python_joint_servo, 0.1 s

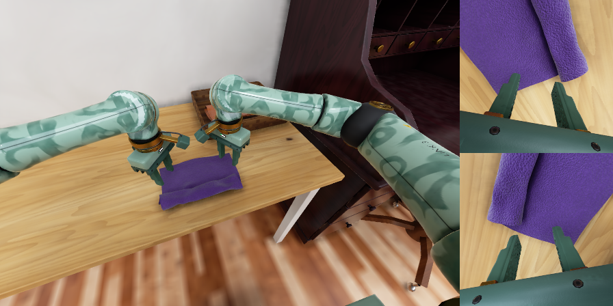R joints 95 26 -80 92 121 -117 -25, 549 -103 854, 0 1 -100, 78 62 1, 43. L joints 100 26 -87 95 121 -110 -16, 533 92 852, 0 0 -100, -85 52 -1, 43. Torso joints 205. Base. Head -14 46. Camera 206 -20 1239, 68 -17 -72, -25 -97 0
right.servo_j([1.660, 0.456, -1.403, 1.606, 2.111, -2.034, -0.430])
right.gripper.move(0.043)
left.servo_j([1.740, 0.454, -1.524, 1.666, 2.116, -1.926, -0.287])
left.gripper.move(0.043)
torso.move(0.205)
base.move(0.000, 0.000, 0.000)
head.move(-0.250, 0.799)

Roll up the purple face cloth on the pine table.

right.servo_j([1.639, 0.441, -1.368, 1.555, 2.101, -2.064, -0.615])
right.gripper.move(0.041)
left.servo_j([1.716, 0.447, -1.488, 1.618, 2.110, -1.956, -0.473])
left.gripper.move(0.041)
head.move(-0.248, 0.799)
